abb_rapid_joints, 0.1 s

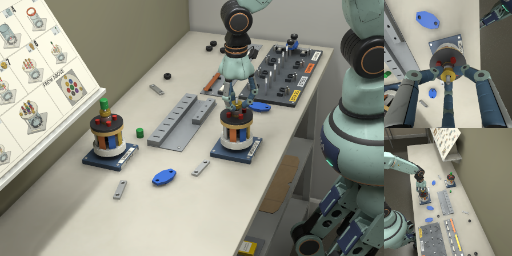R joints 1 2 128 0 42 -107, 336 -6 154, 0 0 -100, -27 96 0, 23, tips 0 -19 146, 17 10 146, -17 11 146. Torso joints 279. Base. Camera 636 1422 977, -10 -84 -52, -99 14 -4
MoveAbsJ [1.1,2.3,128.3,0.3,41.7,-107.2], vmax, fine, tool0;
g_MoveTo 23.1;
Set_thumb [0.0,-18.8,146.3];
Set_index [17.4,10.3,146.0];
Set_middle [-16.5,10.6,146.0];
Set_torso [279.5];
Set_base [0.0,0.0,0.0];

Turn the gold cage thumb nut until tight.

MoveAbsJ [1.1,2.3,128.4,0.3,41.7,-80.2], vmax, fine, tool0;
g_MoveTo 8.4;
Set_thumb [0.0,-5.8,140.3];
Set_index [1.6,1.2,138.0];
Set_middle [-2.6,0.0,138.1];
Set_base [0.0,-0.2,0.0];
